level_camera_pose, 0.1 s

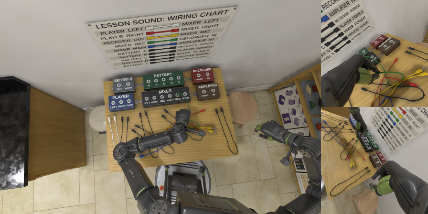R 489 887 59, -2 100 0, -67 -1 74, 6, tips 15 32 124, 15 62 126, 6 43 74, -10 40 66, -22 39 60. L 149 987 146, 20 98 -2, -12 1 -99, 0, tips 16 -41 125, 23 -51 126, 7 -45 63, -10 -43 57, -22 -42 51. Base. Camera 1965, 0 98 21, 100 0 0
R622722265498600500433499574006t500500500i500500500m500500500r500500500l500500500 L537747287520598498488501401000t500500500i500500500m500500500r500500500l500500500 B500500500

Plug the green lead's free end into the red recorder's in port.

R622722265499600500433499574006 L532743282542591497492500400000t500484494i496516493
